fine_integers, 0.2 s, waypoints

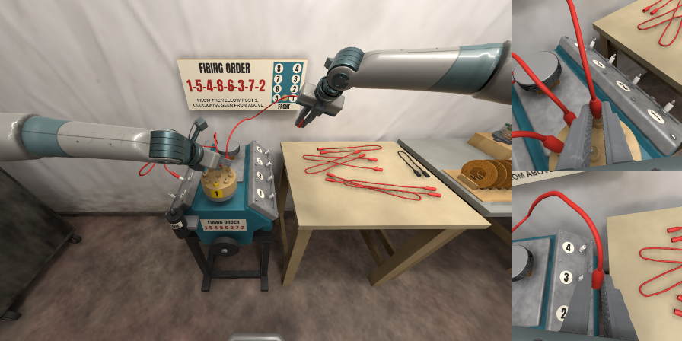R 763 -173 283, 59 16 -79, -13 -95 -28, 14. L 655 110 179, 65 -37 -66, -50 -87 0, 14. Base. Head 0 40. Camera 141 0 573, 76 0 -65, 0 -100 0
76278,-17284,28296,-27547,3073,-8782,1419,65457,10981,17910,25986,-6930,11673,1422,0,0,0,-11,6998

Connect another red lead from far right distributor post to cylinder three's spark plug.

76227,-17199,28344,-27539,3077,-8793,24,65395,10983,16272,25991,-6750,11603,16,28,-40,-1,65,6886
